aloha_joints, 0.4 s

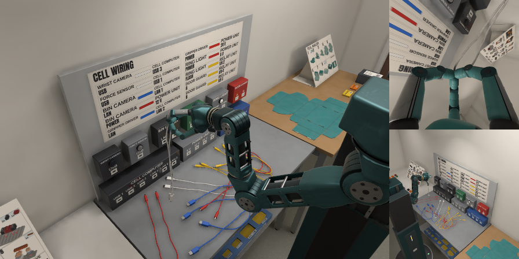R joints 78 42 127 -21 -96 -98, 211 -551 445, 51 -79 -35, 85 53 3, 0, tips 0 -7 138, 8 4 138, -7 4 137. Torso joints 674. Base. Camera 676 12 976, -57 -55 -61, -70 72 1
[1.353, 0.730, 2.214, -0.364, -1.676, -1.706, 0.00, 0.000, -0.007, 0.138, 0.008, 0.004, 0.138, -0.007, 0.004, 0.137, 0.674, 0.000, 0.000, 0.000]

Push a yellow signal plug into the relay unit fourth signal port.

[1.376, 0.695, 2.173, -0.249, -1.656, -1.412, 0.03, 0.000, 0.006, 0.126, -0.011, -0.006, 0.120, 0.011, -0.007, 0.121, 0.674, 0.000, 0.000, 0.000]
